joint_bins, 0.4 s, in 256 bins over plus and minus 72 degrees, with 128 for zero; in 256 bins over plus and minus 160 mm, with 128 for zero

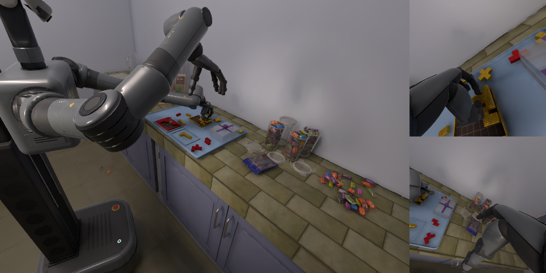R joints 81 78 -44 97 -98 88 -143, 566 -205 1119, 1 0 -100, 100 0 1, 96, tips 17 -11 123, 29 104 124, 6 105 125, -18 105 121. L joints 63 20 -50 48 25 -71 68, 782 155 793, -1 1 -100, -89 -46 0, 4, tips 17 -31 108, 25 -58 110, 6 -45 64, -14 -42 57. Torso joints 545. Base. Camera 257 -792 1345, 41 74 -54, 90 -44 8

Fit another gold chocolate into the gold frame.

128 128 128 128 128 128 128 255 128 128 128 128 128 128 128 128 128 128 128 128 126 129 128 130 127 128 129 0 128 128 128 128 128 128 128 128 128 128 128 128 128 128 128 128
